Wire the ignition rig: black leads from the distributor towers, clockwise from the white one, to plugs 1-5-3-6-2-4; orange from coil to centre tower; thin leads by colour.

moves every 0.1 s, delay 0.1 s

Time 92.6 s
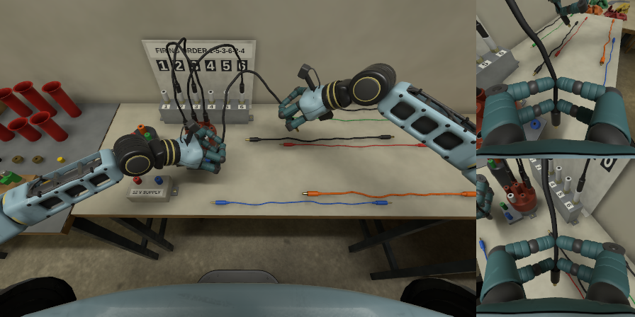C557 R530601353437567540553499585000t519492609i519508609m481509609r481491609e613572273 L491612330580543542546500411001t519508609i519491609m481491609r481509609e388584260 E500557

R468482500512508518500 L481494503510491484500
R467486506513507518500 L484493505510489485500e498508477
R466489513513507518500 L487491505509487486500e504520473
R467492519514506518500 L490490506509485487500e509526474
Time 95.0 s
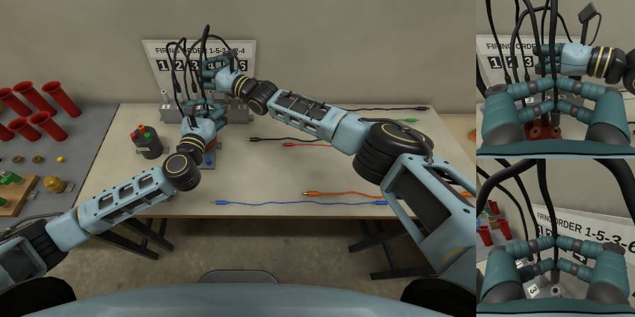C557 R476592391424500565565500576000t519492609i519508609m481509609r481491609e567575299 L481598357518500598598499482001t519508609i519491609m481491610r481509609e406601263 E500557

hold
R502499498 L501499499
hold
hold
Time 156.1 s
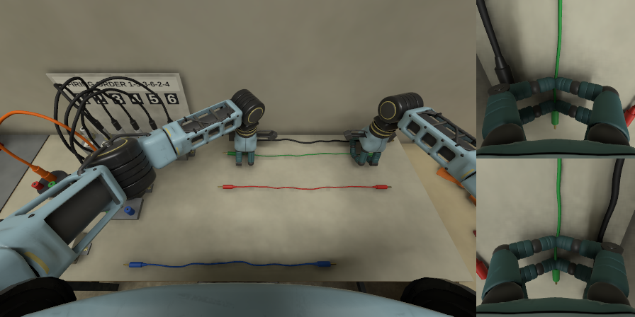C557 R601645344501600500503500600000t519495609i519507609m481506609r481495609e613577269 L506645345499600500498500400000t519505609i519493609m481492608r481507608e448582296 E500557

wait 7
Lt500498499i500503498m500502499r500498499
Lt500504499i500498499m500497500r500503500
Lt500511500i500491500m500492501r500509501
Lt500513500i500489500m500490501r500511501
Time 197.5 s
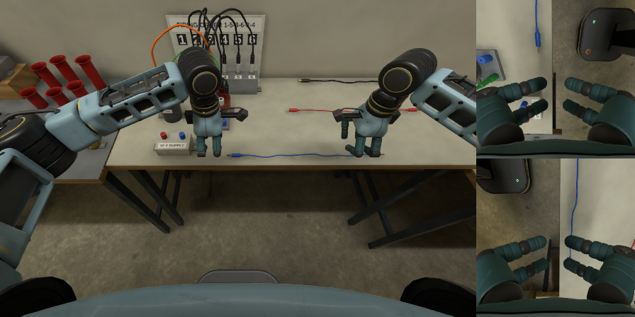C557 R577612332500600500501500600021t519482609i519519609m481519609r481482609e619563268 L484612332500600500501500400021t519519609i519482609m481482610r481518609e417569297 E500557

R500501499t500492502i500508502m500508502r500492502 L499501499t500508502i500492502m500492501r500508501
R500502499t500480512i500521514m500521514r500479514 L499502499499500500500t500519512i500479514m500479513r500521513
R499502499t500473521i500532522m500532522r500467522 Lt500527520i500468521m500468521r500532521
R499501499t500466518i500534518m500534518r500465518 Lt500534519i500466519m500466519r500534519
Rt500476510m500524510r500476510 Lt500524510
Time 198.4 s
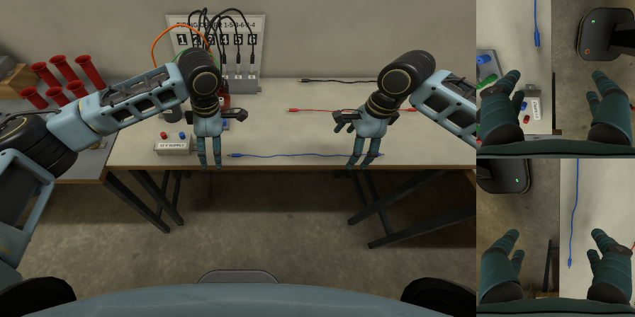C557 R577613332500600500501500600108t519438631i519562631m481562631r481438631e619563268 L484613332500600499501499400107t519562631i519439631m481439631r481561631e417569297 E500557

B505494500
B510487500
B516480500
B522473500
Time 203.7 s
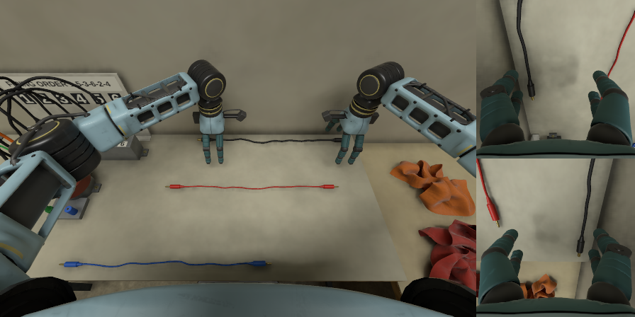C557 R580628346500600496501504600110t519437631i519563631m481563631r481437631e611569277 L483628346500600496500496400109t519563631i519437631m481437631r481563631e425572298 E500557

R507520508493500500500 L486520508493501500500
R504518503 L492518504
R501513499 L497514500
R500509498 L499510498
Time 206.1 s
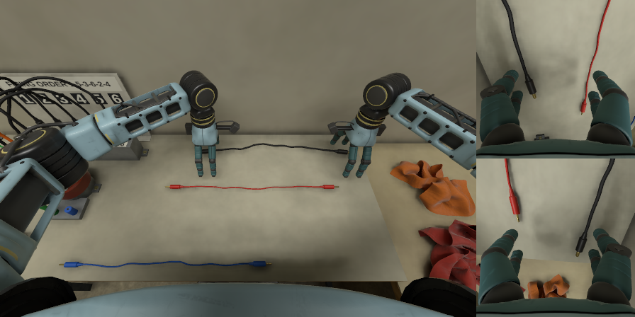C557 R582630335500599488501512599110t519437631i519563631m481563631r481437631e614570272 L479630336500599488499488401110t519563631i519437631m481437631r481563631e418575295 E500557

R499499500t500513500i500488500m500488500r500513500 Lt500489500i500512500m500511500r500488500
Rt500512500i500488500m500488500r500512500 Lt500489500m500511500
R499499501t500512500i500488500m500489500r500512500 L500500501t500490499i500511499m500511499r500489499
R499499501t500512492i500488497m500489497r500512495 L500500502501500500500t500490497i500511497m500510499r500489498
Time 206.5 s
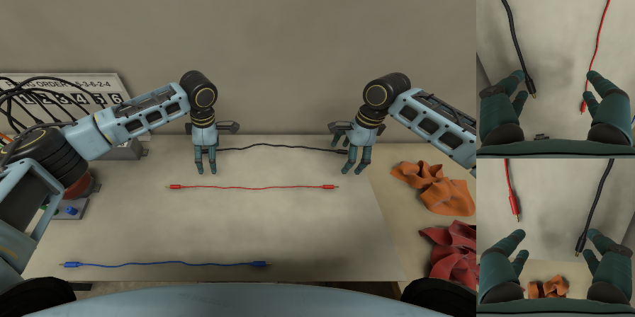C557 R582630335500599488501512599087t519449631i519552631m481552631r481448631e614570272 L479630336500599488499488401088t519552632i519448631m481447632r481553631e418575295 E500557

R498499502501500500500t500513488i500488491m500489492r500512490 L501499503t500489492i500511492m500511494r500489493
R497499503t500517483i500486485m500486486r500516484 L501499503502500500500t500485485i500515485m500513487r500486486
R497499504502500500500t500513486i500485483m500484483r500515484 L501499503t500484484i500516484m500517483r500484483
R497499504502500500500t500510490i500487487m500487486r500512488e498497505 L501499504502500500500t500488487i500513486m500514485r500487486
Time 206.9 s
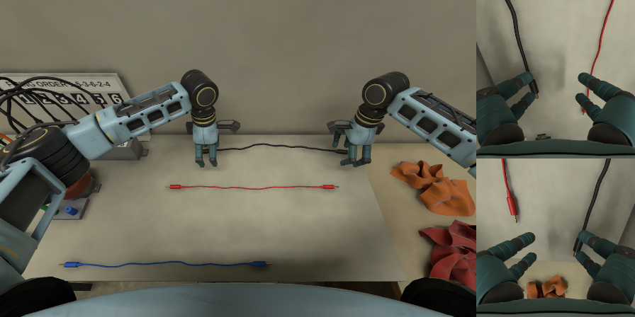C557 R582630336500599489501511599052t519468617i519537621m481537622r481465620e614570272 L479630337500599489499489401056t519536621i519463622m481462624r481538623e419575295 E500557

R497499505502500500500t500508495i500490491m500490490r500509492 L502500505502500500500t500491491i500509490m500510488r500490489
R497499505502500500500t500509497i500491494m500492494r500508495 L502500506502500500500t500492496i500508494m500508493r500492494
R496500506503500500500t500503499i500491497m500491497r500508497 L502500506503500500500t500492498i500508497m500508496r500492496
R496500507503500500500t500504500i500498499m500497499r500502499 L502500506t500496499i500503498m500503498r500497498
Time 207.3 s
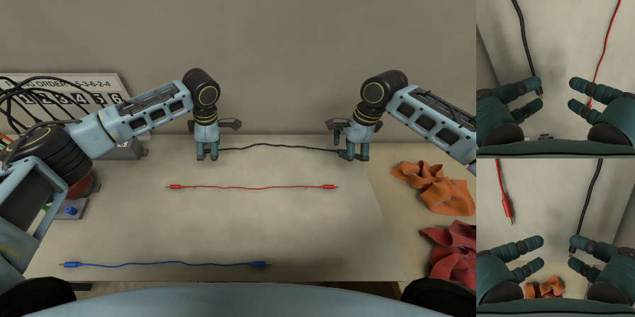C557 R581630338500600491501509600028t519479609i519524610m481524610r481477610e613569273 L480630339500600491499491400031t519523610i519476610m481475610r481525610e420574296 E500557

R496501507503500500500t500501500i500498499m500498499r500502499 L503501507503500500500t500497499i500504499m500505499r500495499
R496501507503500500500t500503499i500497498m500497498r500503498 L503501507503500500500i500503498m500503498r500497498
R495502507503500500500t500501500i500499500m500499500r500501500 L503502508503500499500t500499500i500503500m500503500r500497500
R495502508503500500500t500503498i500495498m500495498r500505498 L503502508503500499500t500497499i500504498m500504498r500496498
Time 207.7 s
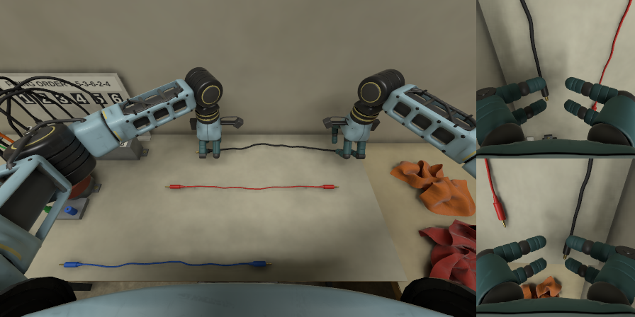C557 R580630341500600494501506600022t519481609i519520608m481520609r481480608e612570274 L481630342499600494499494400022t519519609i519480608m481480608r481520608e422574297 E500557

R495502508503500499500t500500501i500500501m500500501r500500501 L503503508503500500500t500500501i500500501m500500501r500500501
R496502508503500499500i500499501m500499501r500501501 L503503507503500500500i500500501m500500501r500500501
R496503507503500500500t500499501m500500501 L503503507503500500500
R496503507503500500500 L502503506503500500500
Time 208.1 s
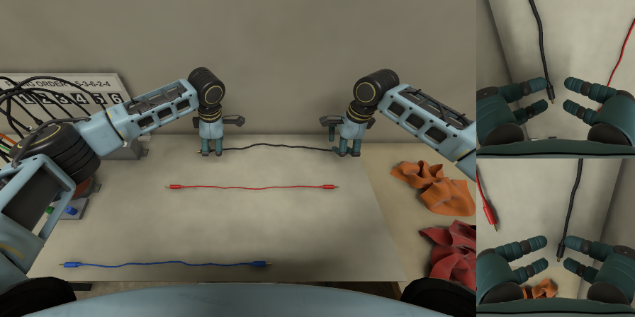C557 R578631344500600498501502600020t519482609i519519609m481519609r481481609e611570276 L483631345500600497499497400021t519518609i519482609m481481609r481519609e424574297 E500557

R497503505 L502503505
R498502502 L501502503
R498502500 L500502501
hold
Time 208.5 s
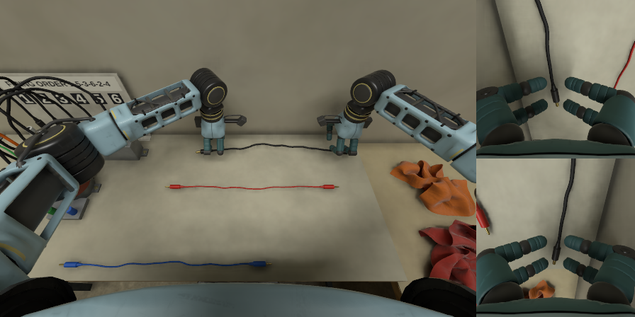C557 R578633346500600500501500600020t519482609i519518609m481518609r481482609e610571277 L484633347500600499499499400021t519519610i519482609m481481609r481519609e425574297 E500557

R499501499 L499502499
R499501499
L499501499
hold
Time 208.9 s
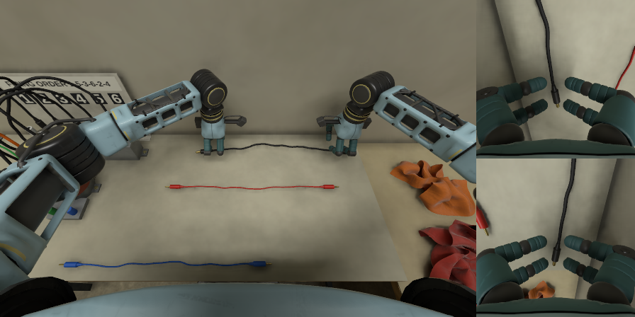C557 R577633346500600500501500600020t519482609i519518609m481518609r481482609e610571277 L484633347500600499499499400021t519519610i519482609m481481609r481519609e426575297 E500557

hold
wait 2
R499502499501501500500t500496500i500504500m500504500r500496500 L500502499501498499500t500504500i500496500m500496500r500504500
R499505499501504500500 L500505499501496499500
R499509500501507500500 L500509499501493500500m500497500
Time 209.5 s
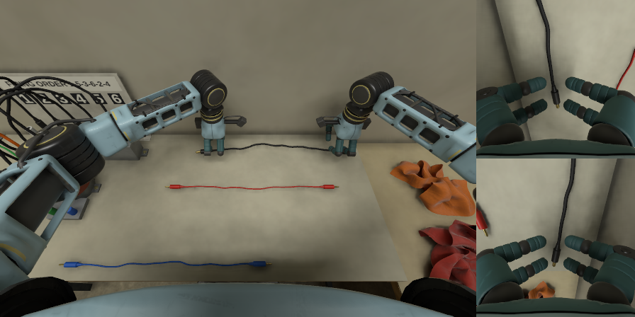C557 R577634346500600500501500600024t519480609i519520609m481520609r481480609e610571277 L484634347500600500500500400024t519521610i519480609m481480609r481520609e426575297 E500557

R499512500500510500500 L499513499501490500500
R499516500500511500500 L499516499501489500500
R499518500500510500500 L499518500500490500500
R499518500 L500518499
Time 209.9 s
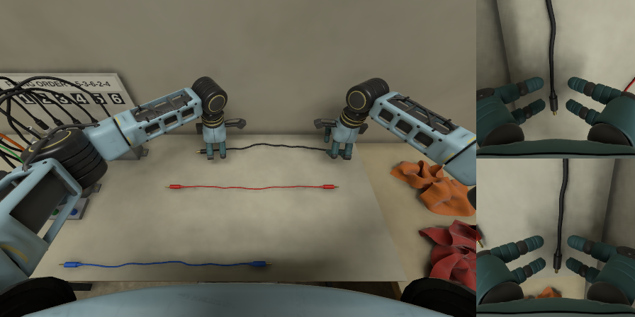C557 R577639347500600500513500599028t519478609i519522609m481522609r481478609e609573277 L484639347500600501511501401029t519523610i519478609m481478609r481523609e426577296 E500557

R499517499 L500517499500497500500
R499513499 L500514499
R499509499 L499509499
hold
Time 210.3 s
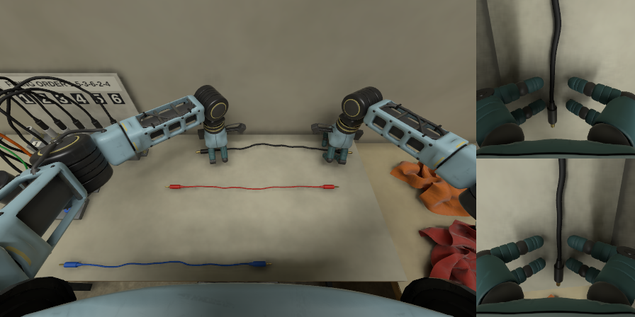C557 R577644347500600500516500599028t519478609i519522609m481522609r481478609e607575277 L484644347500600500516500401029t519523610i519478609m481478609r481523609e428579296 E500557

R499501499
Rt500499500
Lt500501500
Rr500499500
Rt500505500i500495500m500495500r500505500 Lt500495500i500505500m500505500r500495500
Lt500495500
Rt500505500i500495500m500495500 Lt500495500i500505500m500505500
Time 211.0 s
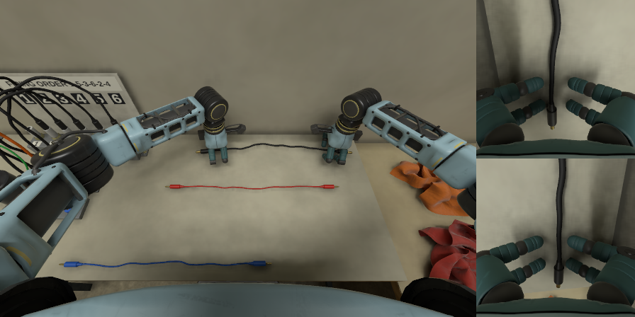C557 R577645347500600500516500599027t519478609i519522609m481522609r481478609e607576278 L484645348500600501515501401027t519522609i519478609m481478609r481522609e428580296 E500557

Rt500505500i500495500m500495500r500505500 Lt500495500i500505500m500505500r500495500
Rt500505500i500495500m500495500r500505500 Lt500495500i500505500m500505500r500495500
Rt500505500i500495500 Lt500495500i500505500m500505500
Rt500505501i500495501m500496501r500504501 Lt500495500i500505500m500505500r500495500
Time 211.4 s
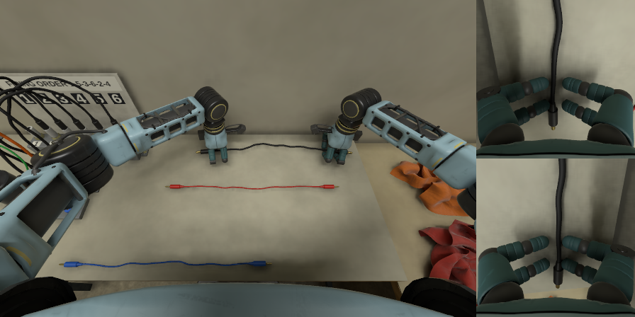C557 R577645347500600500516500599013t519485609i519515609m481515609r481485608e607576278 L484645348500600501515501401014t519515609i519485609m481485609r481516609e428580296 E500557

Rt500504501i500496501m500496501r500504501 Lt500495500i500505500m500505500r500495500
Rt500505501i500495501m500496501r500504501 Lt500495500i500505500m500505500
Rt500505500i500495500m500495500r500505500 Lt500495500i500505500m500500501r500500501
R500500499t500505500i500495500m500495500r500505500 Lt500495500i500505500m500499500r500501500
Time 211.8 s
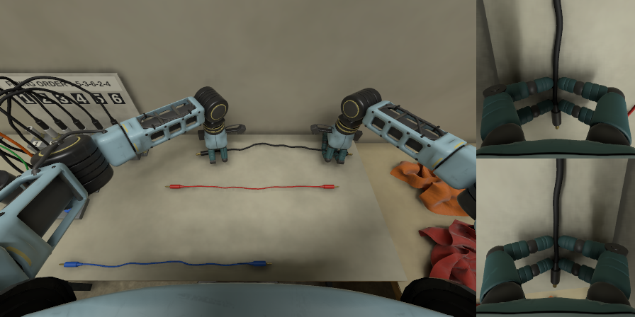C557 R577645347500600500516500599004t519491609i519510609m481511609r481489609e607576278 L484645348500600501515501401003t519509609i519490609m481490609r481511609e428580296 E500557

Rt500501499i500499499m500495499r500505499 Lt500498498i500503498m500503498r500497498
Rm500499499r500506499 Lt500494495i500509493m500510494r500490494
Rt500504497i500495497m500496497r500504497 Lt500491492i500514489m500514490r500486490
Rt500507495i500490493m500491493r500509493 Lt500490492i500515488m500514489r500486489
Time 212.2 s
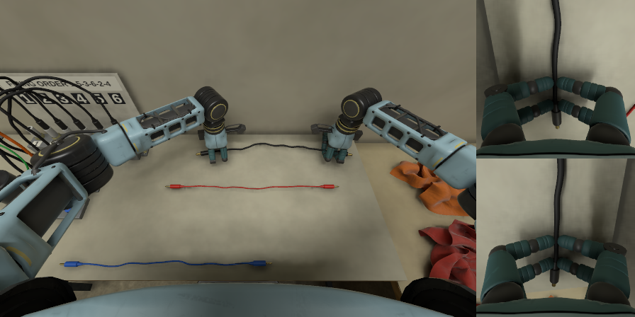C557 R577645347500600500516500599003t519491610i519510610m481509610r481491610e607576278 L484645348500600501515501401002t519508610i519490610m481490609r481511609e428580296 E500557

Rt500510492i500485489m500486489r500513489
Rt500511492i500485488m500485488r500514488
hold
hold
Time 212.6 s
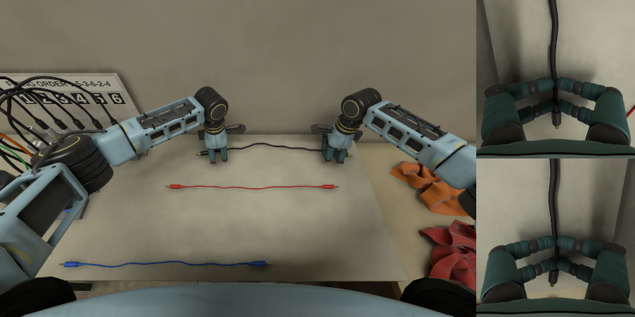C557 R577645347500600500516500599001t519492609i519509609m481507608r481494608e607576277 L484645348500600501515501401001t519508609i519490609m481491609r481510608e428580296 E500557

Rm500488490
hold
hold
hold
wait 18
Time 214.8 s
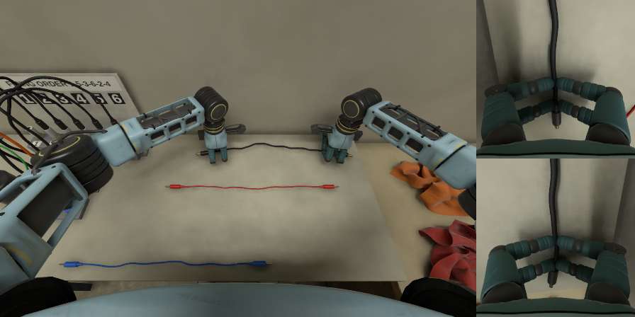C557 R577645347500600500516500599001t519492609i519509609m481506608r481494608e607576277 L484645348500600501515501401001t519508609i519490609m481491609r481510608e428580296 E500557

hold
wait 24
R499499499
R499495499 L499495499e499495502
R499488499 L500488499500500499500
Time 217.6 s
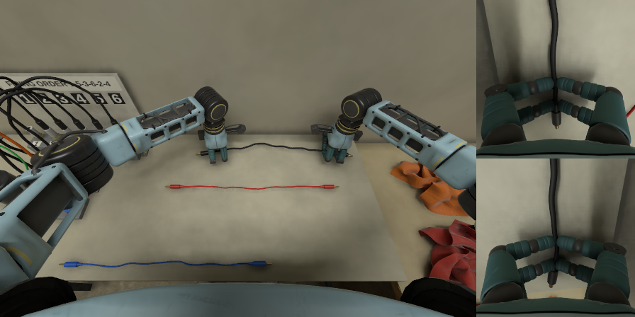C557 R577645347500600500516500599001t519492610i519509609m481506608r481494608e607576277 L484645347500600501515501401001t519508609i519490609m481491609r481510608e428580296 E500557

R498476500501501501500t500508494i500489492m500492494r500508493 L501475499501499498500
R495464499501501503500t500506496i500492495m500495497r500505496 L502464499501498496500
R488457499502502508500 L505456499502496492500
R479456498502502513500 L509452498502495487500
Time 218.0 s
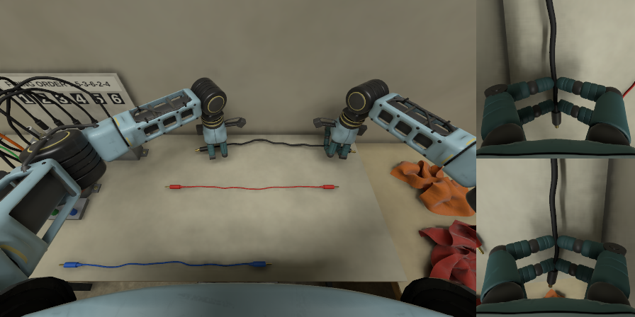C557 R576636347498600501517499598001t519492610i519510609m481506608r481493609e609574277 L485636347503600501517501401001t519508609i519490609m481491609r481510608e425577296 E500557

R467464498503503517500t500507495i500491494m500494496r500507495 L514454494503493484500
R456472497503504519500i500489493m500493495r500508494e502498499 L516457491503492482500
R451476495504505519500t500509493i500488491m500491493r500509492 L516458490504491482500e481496494
R450475494504506519500i500487490m500490492r500511491 L515456492505491482500
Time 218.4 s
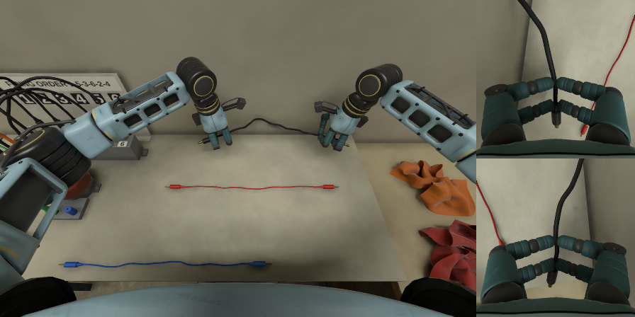C557 R564624347479598505521499598001t519492610i519510609m481506608r481493609e611572275 L490621346521598506525501403001t519508609i519490609m481491609r481510608e419575295 E500557

R452476493504507518500t500510492i500486489m500489491r500512490 L513457493505492483500
R455478493504507516500i500485488 L510461494505493484500
R462480495504507513500 L505467496504494487500
R470482497504506511500i500487490m500490493r500511492 L501472497504495489500
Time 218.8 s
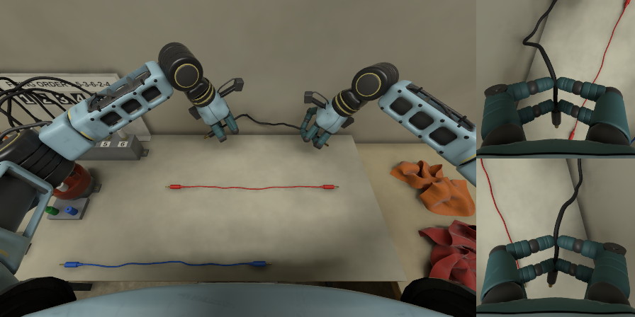C557 R548617345461591513529499596001t519492610i519509609m481506607r481493608e612572274 L495606344539591515535501406001t519508609i519490609m481491609r481510608e413574293 E500557

R479487498t500507495i500491494m500494496r500507495 L499480498503497492500
R486491499502502505500t500506496i500492495m500496497r500505496 L499488499502498495500
R492495499
R496498499500500502500
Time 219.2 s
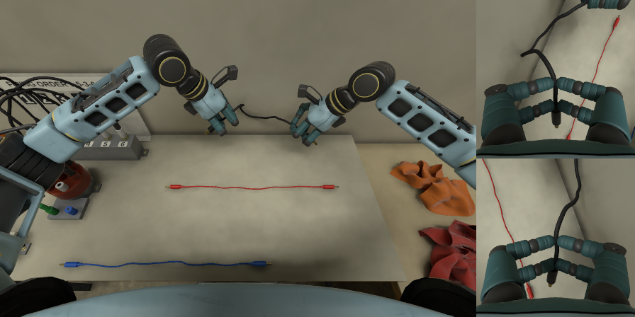C557 R541612345454587517534499594002t519492610i519510610m481506608r481493609e611573274 L495600344546587520538501408001t519508609i519490609m481491609r481510608e410574291 E500557

R499499499
hold
hold
B500501500
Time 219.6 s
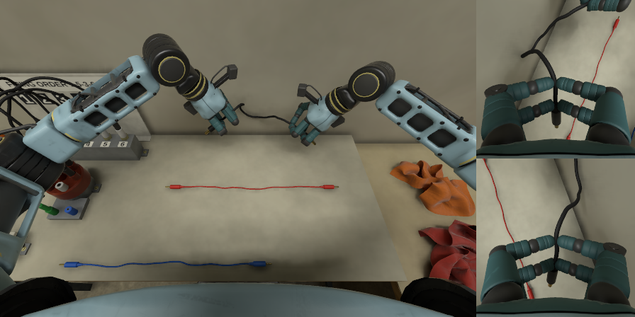C557 R540612345453587517534500594002t519492610i519510610m481506607r481493609e611573274 L495600344546587520539501408001t519508609i519490609m481491609r481510608e410574291 E500557

B496506500
L499499499 B490517500
B483529499
R495497496501500499500 B478540499
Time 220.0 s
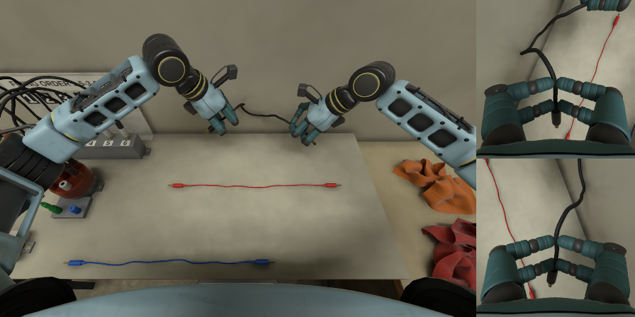C557 R539613344452586517534500594002t519492610i519510610m481506607r481493609e611573273 L494600343545587520539501408001t519508609i519490609m481491609r481510608e409574291 E500557

B473548499
B469553499
B468555499
R501500499 B469554499
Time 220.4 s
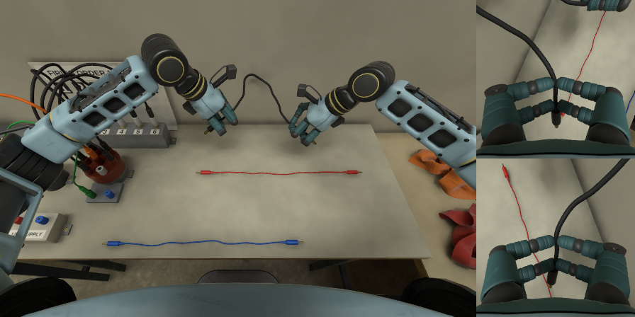C557 R540612345453587517534499594002t519492610i519510610m481506607r481493608e615573275 L495600344546587520539501408001t519508609i519490609m481491609r481510609e412574292 E500557

B471551499
B474545499
B480536500
B486524500
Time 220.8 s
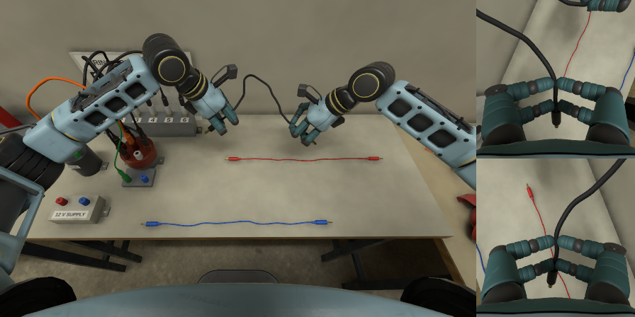C557 R541612345453587518534499594002t519492610i519510610m481506607r481493608e614573275 L495600344546586520539501408001t519508609i519490609m481491609r481510609e413574293 E500557

B493512500
hold
hold
hold
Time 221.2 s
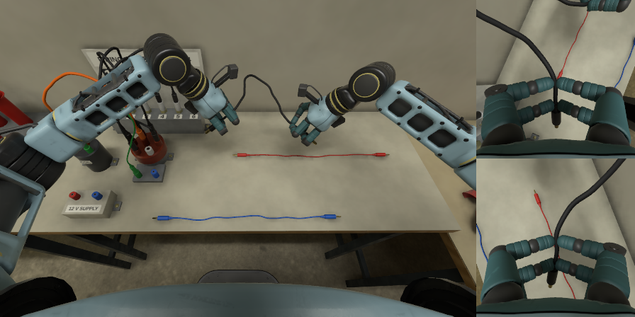C557 R541612345453587517534499594002t519492610i519510610m481506607r481493608e612573274 L496600344546587520539501408001t519508609i519490609m481491609r481510609e410574292 E500557

hold
hold
hold
hold
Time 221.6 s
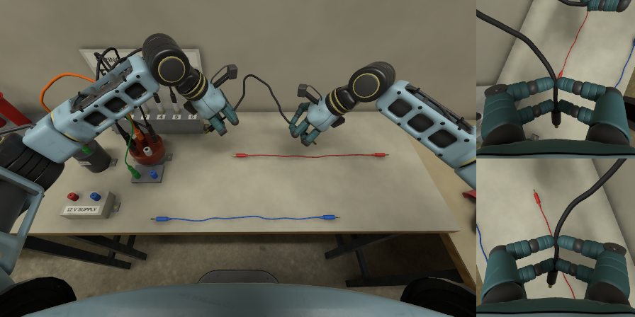C557 R540612345453587517534499594002t519492610i519510610m481506607r481493608e612573274 L495600344546587520539501408001t519508609i519490609m481491609r481510609e410574291 E500557

hold
hold
hold
R494497499500501501500 L494497500500502499500
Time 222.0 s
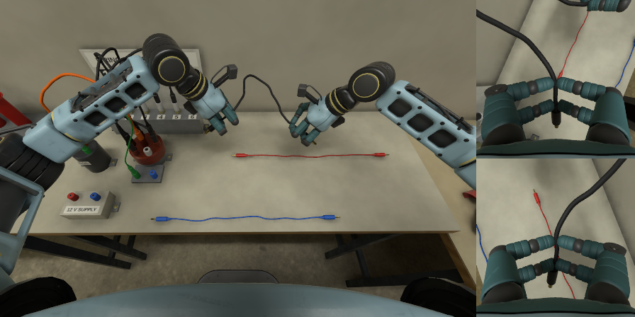C557 R540612345453587517534499594002t519492610i519510610m481506607r481493608e611573274 L495600344546587520539501408001t519508609i519490609m481491609r481510609e409574291 E500557

R488494499500502502500 L487496503500504498500
R475491501501505503500 L474498508501506496500
R463489502502508505500 L463498511502507494500
R452487500504510507500i500491494m500495497r500506496 L456488509502506493500
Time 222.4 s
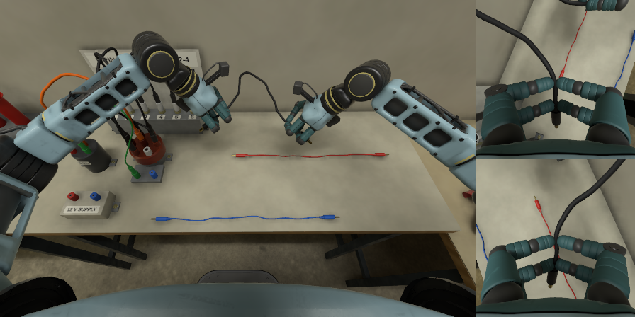C557 R535610345451585519537500593002t519492610i519510610m481506607r481493608e610574275 L490599346549585518534500406001t519508609i519490609m481491609r481510609e407574290 E500557

R447485497505510509500t500507495i500490493m500493496r500508495 L457473506502505493500
R449483494505509510500t500508493i500489491m500492494r500509493 L465455502502505495500
R455483493505508510500t500509493i500487490m500491493r500510492 L473443499502505496500
R460483493505507509500t500510492i500486489m500490492r500511491 L479436498501506497500
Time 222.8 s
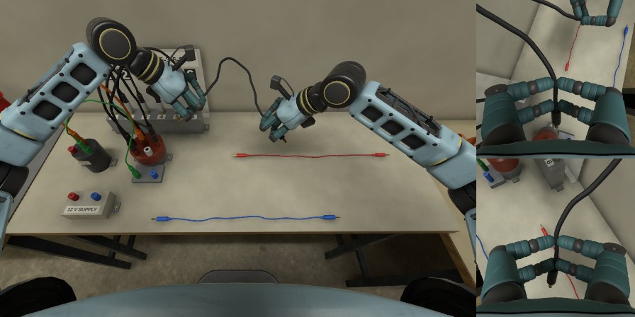C557 R518605345446579529548500588001t519492610i519510609m481506607r481493608e605577279 L477589348557581517528500404001t519508609i519490609m481491609r481510609e399572284 E500557

R463483492505506508500t500509493i500487490m500491493r500510492 L481434498501506497500
R462483492505505508500t500508494i500489492m500492495r500509494 L479435500500505496500
R461484491505506508500i500490493m500493495r500508494e482506511 L475436502501504496500
R457485491506506508500t500506496i500492495m500496497r500505496 L468441506501502494500e499474505
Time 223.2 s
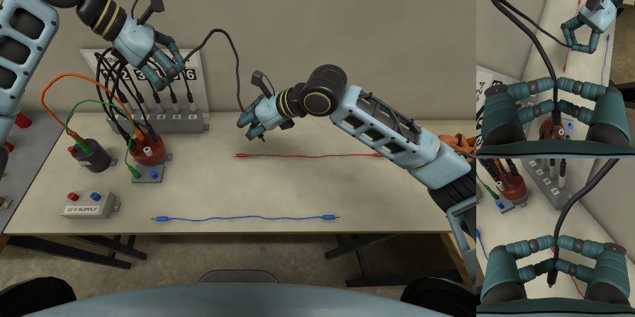C557 R505599343441572538554500584001t519492610i519510609m481506607r481493609e600580282 L469567348561578514522500402001t519508609i519490609m481491609r481510608e398564286 E500557

R455485490507506509500 L462446510502500493500
R453486490507506509500 L454455514502497491500
R453488490507507510500 L448463518502495490500
R454491490507507509500 L443474522503493489500
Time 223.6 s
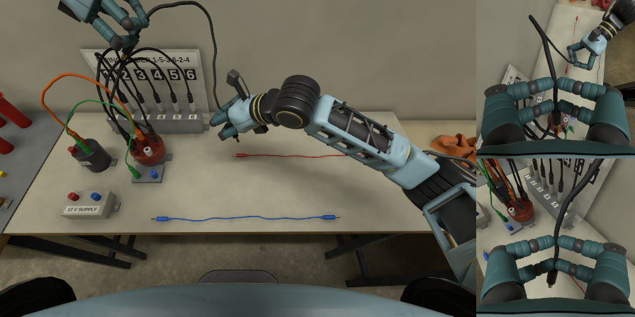C557 R489595341438562547560500580002t519492610i519510610m481506607r481493609e592583286 L456549352568572516523500403001t519508609i519490609m481491609r481510608e397556287 E500557

R455493490507507509500t500507495i500491493m500494496r500507495 L440484524504492488500
R457494491508506509500t500508494i500489492m500493495r500508494 L438493525504490488500
R459495491508505509500t500509493i500488491m500492494r500510492e465516500 L438500525505489488500
R461496490508505509500i500487490m500490493e467515498 L439509525505488487500
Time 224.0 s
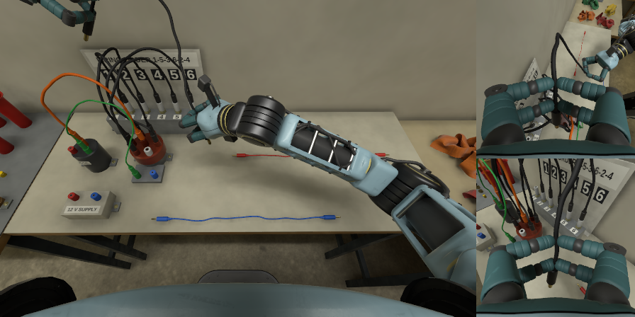C557 R473592338436551557567500575001t519492610i519510610m481506607r481493608e579590288 L435543361576560525531500405001t519508609i519490609m481491609r481510608e395554285 E500557

R463497489508505508500t500510491i500486488m500489491r500512490 L441518524506488487500
R467498488508504508500i500485488 L445530520507488486500
R472499488507502507500 L451541516507489486500
R479500488506501506500 L460553510507489486500
